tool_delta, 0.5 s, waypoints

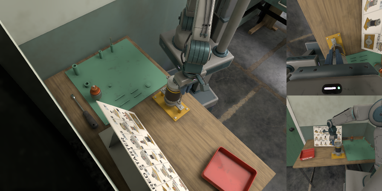R 178 727 465, 0 100 0, -90 0 -45, 9. Camera 910, 1 86 52, 100 -1 0

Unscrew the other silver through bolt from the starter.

R499496500500500407491
